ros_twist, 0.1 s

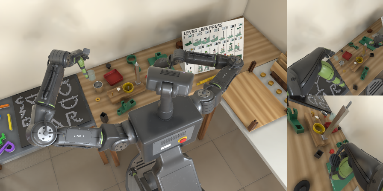R 425 -183 105, 1 0 -100, 77 64 0, 27, tips 16 18 107, 16 77 108, 6 45 64, -10 43 57, -22 42 52. L 397 228 412, -6 -25 -97, -96 27 -1, 96, tips 15 12 123, 21 -106 124, 4 -106 125, -13 -107 122, -28 -104 102. Base. Camera -429 274 1309, 52 -21 -83, -41 -91 -3

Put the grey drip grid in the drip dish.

right_twist: {linear: {x: 0.154, y: -0.138, z: -0.085}, angular: {x: 0.00, y: 0.00, z: 0.00}}
right_gripper: {position: 0.012}
right_thumb: {thumb_x: 0.000, thumb_y: 0.000, thumb_z: 0.000}
right_index: {index_x: 0.000, index_y: 0.000, index_z: 0.000}
right_middle: {middle_x: 0.000, middle_y: 0.000, middle_z: 0.000}
right_ring: {ring_x: 0.000, ring_y: 0.000, ring_z: 0.000}
right_little: {little_x: 0.000, little_y: 0.000, little_z: 0.000}
left_twist: {linear: {x: 0.000, y: 0.000, z: 0.000}, angular: {x: 0.00, y: 0.00, z: 0.00}}
left_gripper: {position: 0.096}
left_thumb: {thumb_x: 0.000, thumb_y: 0.000, thumb_z: 0.000}
left_index: {index_x: 0.000, index_y: 0.000, index_z: 0.000}
left_middle: {middle_x: 0.000, middle_y: 0.000, middle_z: 0.000}
left_ring: {ring_x: 0.000, ring_y: 0.000, ring_z: 0.000}
left_little: {little_x: 0.000, little_y: 0.000, little_z: 0.000}
cmd_vel: {linear: {x: 0.000, y: 0.000}, angular: {z: 0.00}}
